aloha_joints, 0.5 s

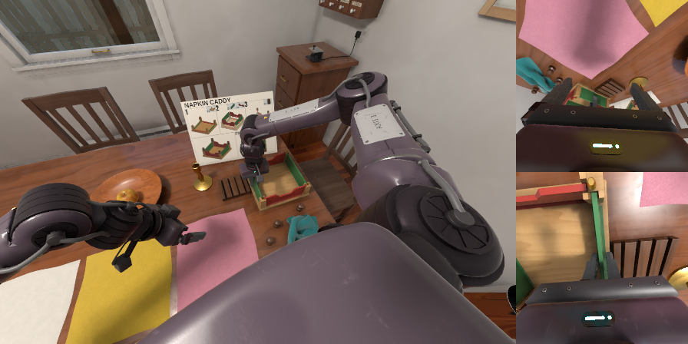R joints 93 46 -120 93 -62 0 150, 483 -260 50, 0 0 -100, 23 97 0, 15. L joints 74 44 -78 127 -72 -15 100, 388 30 184, 17 -39 -91, 92 39 0, 110. Torso joints 719. Base. Head -33 52. Camera 119 -42 672, 51 -33 -79, -54 -84 0
[1.288, 0.771, -1.363, 2.213, -1.263, -0.256, 1.740, 1.00, 1.621, 0.803, -2.096, 1.628, -1.078, 0.008, 2.622, 0.14, 0.719, 0.000, 0.000, 0.000, -0.576, 0.908]

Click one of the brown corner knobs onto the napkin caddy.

[1.287, 0.772, -1.363, 2.214, -1.263, -0.256, 1.740, 1.00, 1.661, 0.827, -2.074, 1.664, -1.127, 0.022, 2.631, 0.14, 0.719, 0.000, 0.000, 0.000, -0.575, 0.908]
